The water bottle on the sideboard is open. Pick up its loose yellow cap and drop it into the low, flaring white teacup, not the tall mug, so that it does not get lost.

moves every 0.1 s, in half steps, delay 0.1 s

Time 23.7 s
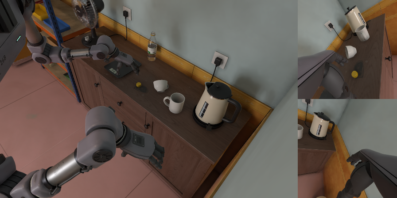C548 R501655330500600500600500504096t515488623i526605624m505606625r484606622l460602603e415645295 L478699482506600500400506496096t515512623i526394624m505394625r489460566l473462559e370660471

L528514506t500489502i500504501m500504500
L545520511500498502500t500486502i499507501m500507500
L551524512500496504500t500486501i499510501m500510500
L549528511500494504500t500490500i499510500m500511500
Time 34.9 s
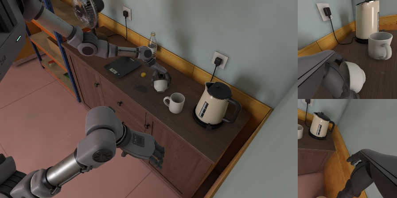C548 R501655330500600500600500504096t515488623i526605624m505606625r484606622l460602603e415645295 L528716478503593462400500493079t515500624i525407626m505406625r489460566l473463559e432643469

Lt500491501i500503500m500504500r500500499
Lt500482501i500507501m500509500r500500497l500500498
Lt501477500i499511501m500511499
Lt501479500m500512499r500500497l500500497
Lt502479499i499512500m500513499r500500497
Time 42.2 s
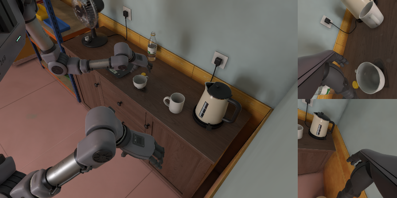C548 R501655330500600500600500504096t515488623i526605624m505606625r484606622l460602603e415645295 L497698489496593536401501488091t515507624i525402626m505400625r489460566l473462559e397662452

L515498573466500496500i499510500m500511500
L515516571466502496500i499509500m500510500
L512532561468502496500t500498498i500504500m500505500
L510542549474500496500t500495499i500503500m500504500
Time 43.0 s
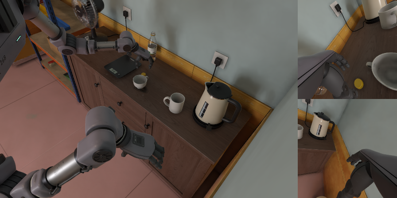C548 R501655330500600500600500504096t515488623i526605624m505606625r484606622l460602603e415645295 L502709509500600500401500489062t515492625i524415626m505416625r489460566l473462559e401654483

L500514500t500499500m500501500
Lm500499500
hold
Lm500499500
L498504500t500499500i500501500m500502500
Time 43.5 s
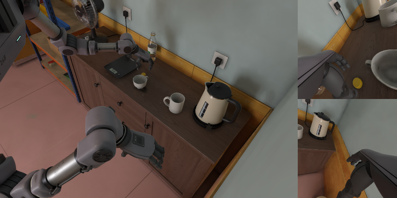C548 R501655330500600500600500504096t515488623i526605624m505606625r484606622l460602603e415645295 L502711510500600500401500489059t515491625i524416626m505416625r489460566l473462559e401654482

L498522500t500495500i500504500m500505500
L496542500
L496548500i500505500m500505500
L498540500t500496500i500505500m500505500
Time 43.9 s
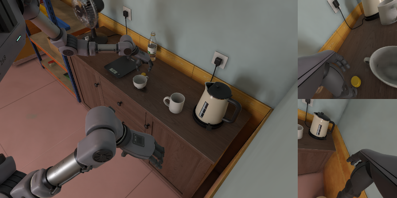C548 R501655330500600500600500504096t515488623i526605624m505606625r484606622l460602603e415645295 L501716510500600500401500489053t515487625i524419626m505420625r489460566l473462559e402654481

L500530500t500496500i500505500m500505500
L500522500t500496500i499506500m500505500
L498514500t500496500i499506500m500505500
L498508500t500496500i499506500m500505500
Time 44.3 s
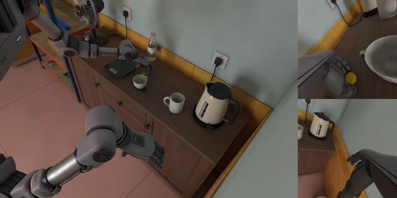C548 R501655330500600500600500504096t515488623i526605624m505606625r484606622l460602603e415645295 L501723510500600500401500489042t515483625i523425626m505426625r489460566l473462559e404654480

L500506500t500495500i499506500m500505500
Lt500495500i499506500m500505500
L500502500t500495500i499506500m500505500
Lt500495500i499507500m500505500
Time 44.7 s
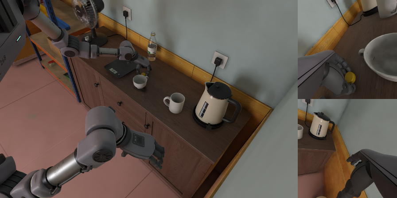C548 R501655330500600500600500504096t515488623i526605624m505606625r484606622l460602603e415645295 L501724510500600500401500489031t515479625i522432626m505432625r489460566l473462559e405654479

Lt500497500i500505500m500505500
Lt500499500i500502499m500505500
L498502500t500493498i500505498m500501499
L498486498t501487497i499507498m500503498r500500498l500500498
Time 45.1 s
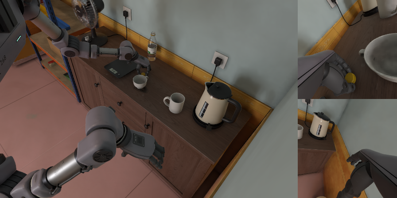C548 R501655330500600500600500504096t515488623i526605624m505606625r484606622l460602603e415645295 L501724510501600500401500489027t515478625i522435626m505437626r489460566l473462559e405654479

L500464498t501482495i499510497m500505497r500500497
L500440494t502483496l500500497
L499424488r500500497
L494414468500500498500t502486497r500500497l500500498
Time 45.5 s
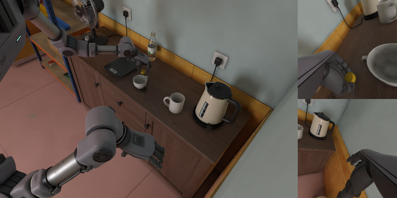C548 R501655330500600500600500504096t515488623i526605624m505606625r484606622l460602603e415645295 L501715509500600500401500489024t514475624i522436626m505436625r489460563l473462557e402654481

L488412449500500496500t502484496m500506498l500500498
L483432423500500496500r500500497l500500498
L482456409500500494500l500499498
L484486409500500494500r500499497l500499498
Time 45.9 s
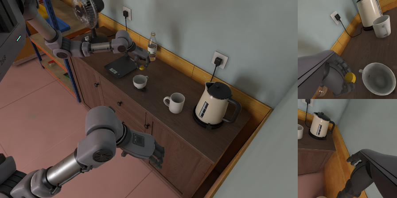C548 R501655330500600500600500504096t515488623i526605624m505606625r484606622l460602603e415645295 L499699497503600501401504489024t514476624i522436626m505437625r489460559l473462554e394657479

L484512423500500496500
L490526451t503484496r500499498l500499498
L496528478t502489498i499508498m500503499r500499499
L498520494r500499499
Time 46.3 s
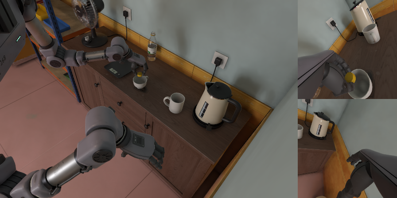C548 R501655330500600500600500504096t515488623i526605624m505606625r484606622l460602603e415645295 L496701483506600501401506489024t515476624i522436626m505437625r488459557l472461552e390661466

Lr500498499l500499499
hold
hold
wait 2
L502512500t501494499i500504499m500502499
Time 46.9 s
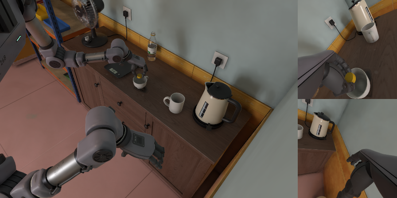C548 R501655330500600500600500504096t515488623i526605624m505606625r484606622l460602603e415645295 L496703483506600500401506489025t515476624i522436626m505437625r488457556l472460551e389661465

L502524502t500499500i500501500m500501500
L500526500t500501500i500499500m500499500
L500520500i500499500
L500512500t500501500i500499500m500498500
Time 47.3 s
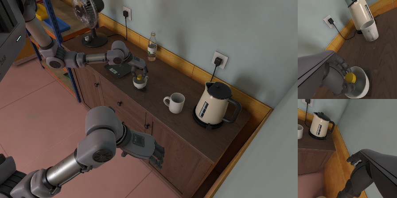C548 R501655330500600500600500504096t515488623i526605624m505606625r484606622l460602603e415645295 L496706483506600500401506489027t515478625i522435626m505436625r488457556l472460551e390661464

L502506500i500499500
Lt500505500i501495500m500495500
Lt500506500i501490500m500491500r500502504l500501504
Lt500505500i501492499r500501505l501503505
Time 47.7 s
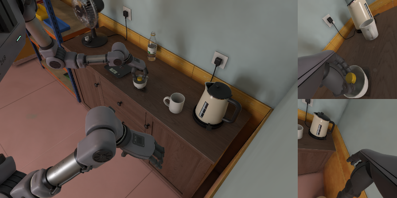C548 R501655330500600500600500504096t515488623i526605624m505606625r484606622l460602603e415645295 L496708483506600500401506489030t515479625i522434626m505434625r488457556l472460551e390661464

Lt500501500r500501505l501502506
Lt500498500m500498500r500501506l500501504
Ll500500503
L498494500t500499500i500499500m500498500r500501504l500500502
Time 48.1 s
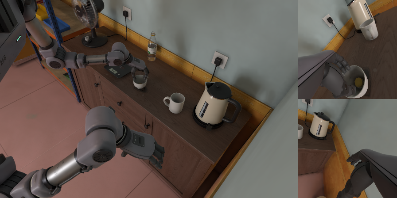C548 R501655330500600500600500504096t515488623i526605624m505606625r484606622l460602603e415645295 L496708483506600500401506489043t515483625i523425625m505426625r488458562l473462557e390661464

L496466500t500504500i500495500m500495500r500501502
L492434501t500508500i501492500m500492500l500500501
L484412499t500511500i501490500m500490500
L472408498t500512500i501489500m500489500
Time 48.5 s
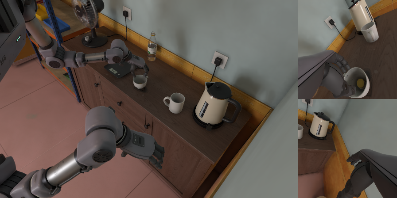C548 R501655330500600500600500504096t515488623i526605624m505606625r484606622l460602603e415645295 L495701483506600500401506489049t515485625i523421625m505421625r489460566l473462559e389661465

L453412493t500512500i501489500m500489500
L439422492t500511500i501489500m500489500
L437446492t500511500i501492501m500489500
L443464494t500511499i501491500m500488500
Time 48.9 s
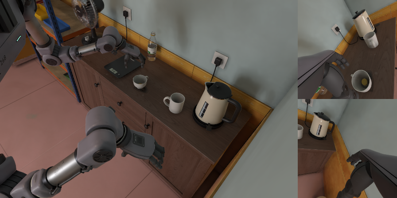C548 R501655330500600500600500504096t515488623i526605624m505606625r484606622l460602603e415645295 L486683482506600501401506489077t515500625i525407625m505407625r489460566l473462559e382661470

L466484496t501509498i501493500m500490500
Li501493499
hold
L502500500
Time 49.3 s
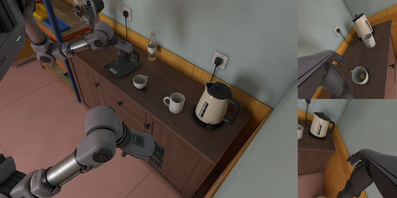C548 R501655330500600500600500504096t515488623i526605624m505606625r484606622l460602603e415645295 L478678481506600501401506489096t515510624i526397625m505395626r489460566l473462559e375660473

hold
hold
hold
hold
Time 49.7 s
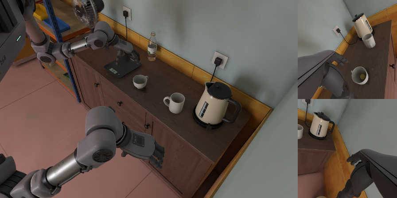C548 R501655330500600500600500504096t515488623i526605624m505606625r484606622l460602603e415645295 L479678481506600500401506489096t515512623i526394624m505394626r489460566l473462559e376660473

hold
hold
hold
hold
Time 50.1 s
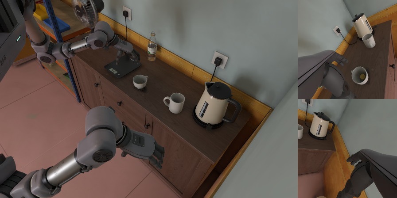C548 R501655330500600500600500504096t515488623i526605624m505606625r484606622l460602603e415645295 L479678481506600500401506489096t515512623i526394624m505394626r489460566l473462559e376660473

hold
hold
hold
hold
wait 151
done
